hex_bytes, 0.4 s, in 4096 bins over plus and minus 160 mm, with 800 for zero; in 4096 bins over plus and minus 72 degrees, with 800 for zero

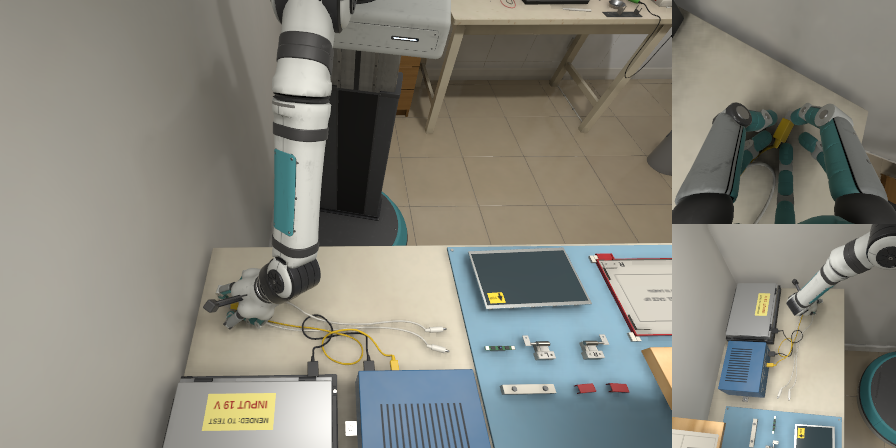R -210 703 266, -57 82 9, 41 18 89, 36, tips 0 -27 147, 26 -9 147, 16 22 147, -11 21 145, -21 -9 145. Base. Camera 1525, 0 82 57, 100 0 0

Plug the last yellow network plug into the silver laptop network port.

7FD7FD804800800800D498008568007AA8228017CC7B78018317A8806855826803800800800
